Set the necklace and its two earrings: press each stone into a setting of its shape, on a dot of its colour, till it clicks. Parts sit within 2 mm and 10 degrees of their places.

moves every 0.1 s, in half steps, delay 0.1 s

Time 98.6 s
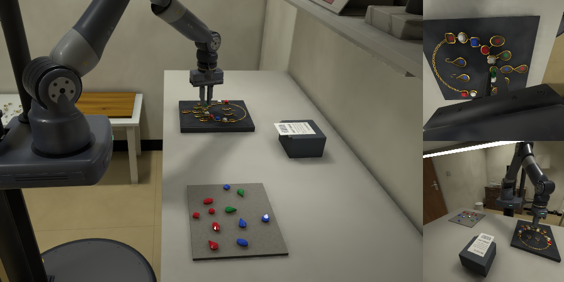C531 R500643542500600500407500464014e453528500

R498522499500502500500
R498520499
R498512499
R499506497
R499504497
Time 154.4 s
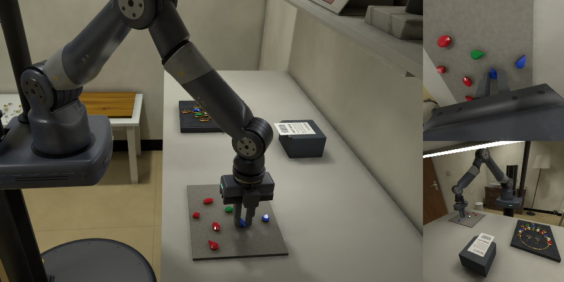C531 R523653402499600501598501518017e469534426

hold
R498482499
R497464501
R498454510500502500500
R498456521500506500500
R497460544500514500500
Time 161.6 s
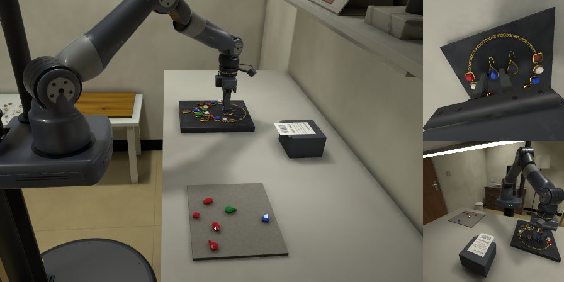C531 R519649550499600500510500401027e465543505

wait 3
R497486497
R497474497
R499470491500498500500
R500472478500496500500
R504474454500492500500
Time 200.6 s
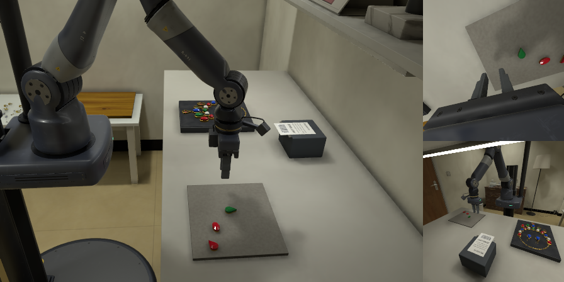C531 R514641431499600501503501400027e458518445

R510532418
R508532443
R505526467
R502514486
hold
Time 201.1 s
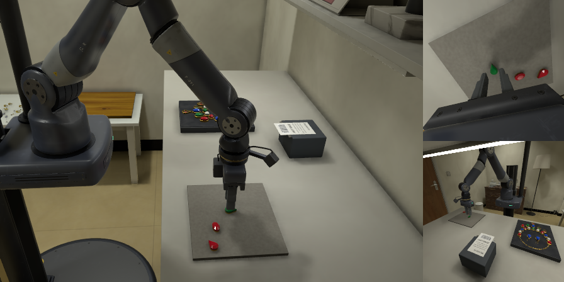C531 R516648414500600501502501400027e464525433

hold
hold
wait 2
R498500504
hold
hold
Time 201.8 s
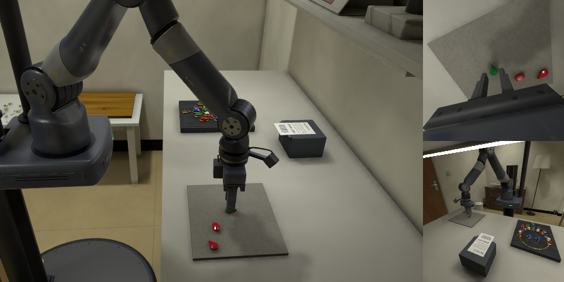C531 R516649414500600500502500400027e464526433

R497498501
hold
R498500499
R498512499500502500500
R498524499499502502500
R497522501
R499510502
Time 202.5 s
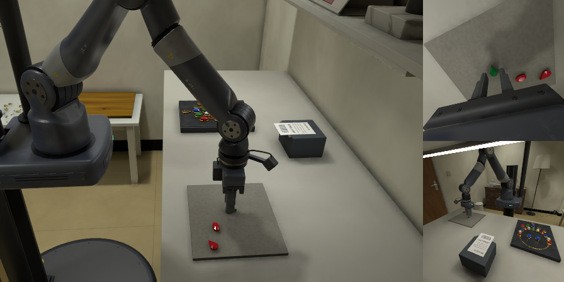C531 R516651414499600500501500400027e466527433

R498504499
hold
hold
R499498502500500500473
hold
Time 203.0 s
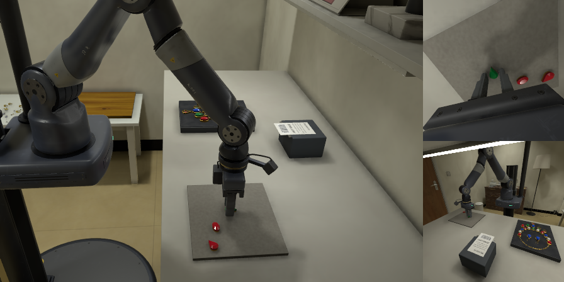C531 R516653414499600500501500400027e466528433

hold
hold
hold
hold
R498482499
R497464501
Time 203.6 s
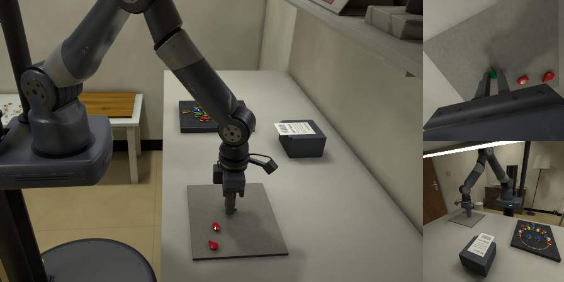C531 R516653414499600500501500400017e467528433

R497454507
R494456519
R491464542
R487472564502498501500
R483480588
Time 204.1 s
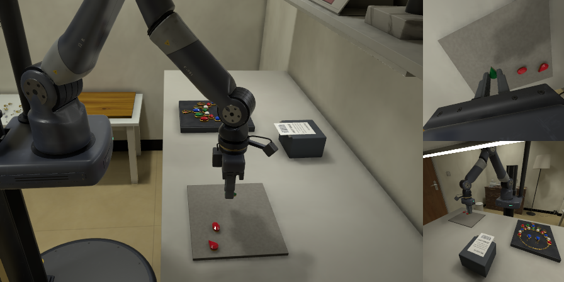C531 R515643419499600500501500400017e461522437

R481486609501498498500
R480492617501498498500
R478498616502498501500
R477500618502498501500
R478500616
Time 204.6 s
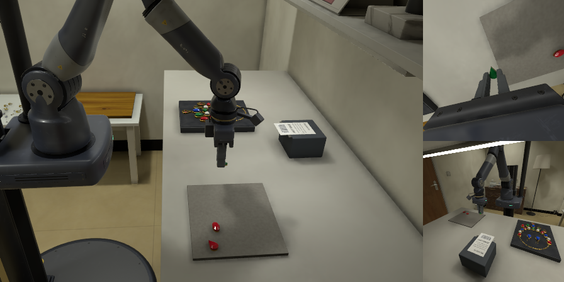C531 R510640447499600500503500400017e456516452

R479498615502498501500
R479498615
R478500616503498499500
R480500613503498499500
R479498615502498501500
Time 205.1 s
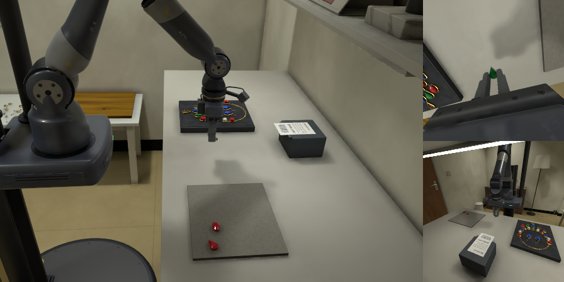C531 R504640479499600500505500400017e453515467

R480498613502496501500
R479500615
R478500616
R481498615
R480498613502498501500
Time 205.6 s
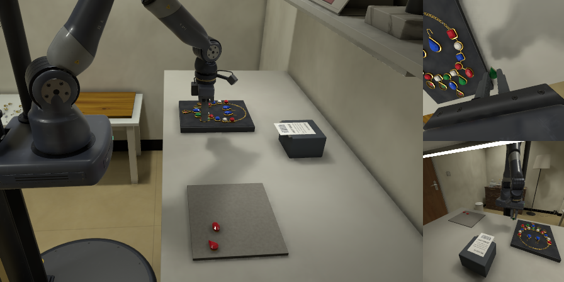C531 R499640512499600500507500400017e451517483

R480502611502496501500
R480506611
R481508598501498498500
R484510582
R489510552
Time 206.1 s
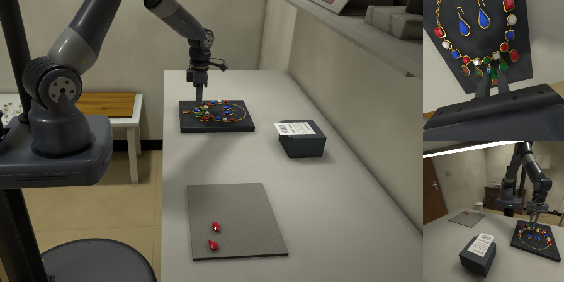C531 R493641542499600500509500400017e449524499

R493508532
R497504514502500501500
hold
hold
hold
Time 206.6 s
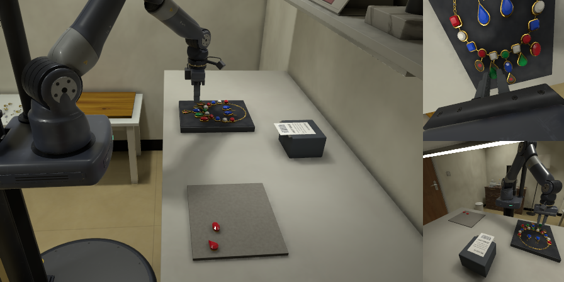C531 R492643550499600501509501400017e449527504

hold
R500498496
R500498494
hold
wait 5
R498510499500498500500
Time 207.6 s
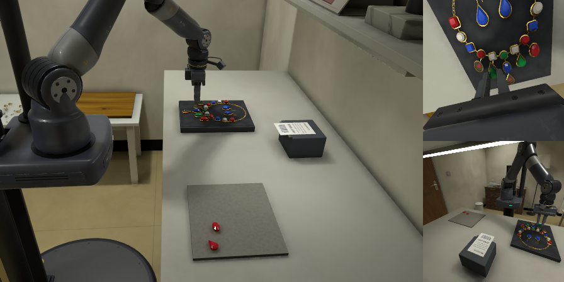C531 R492643550499600501509501400017e449527503

R499520502498498499500
R499520502498498499500
R498514499
R499508497
R499504497
